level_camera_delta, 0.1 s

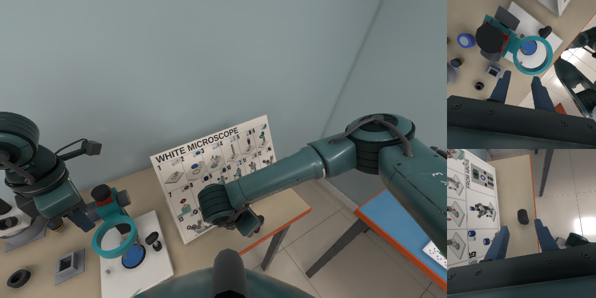R 80 485 262, 46 83 33, 58 0 -81, 46. L -294 362 191, -1 100 0, 74 0 -67, 38. Base. Camera 611, 0 66 75, 100 0 0

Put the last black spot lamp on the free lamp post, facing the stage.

R505514503500506500497 L500500500 B500500500
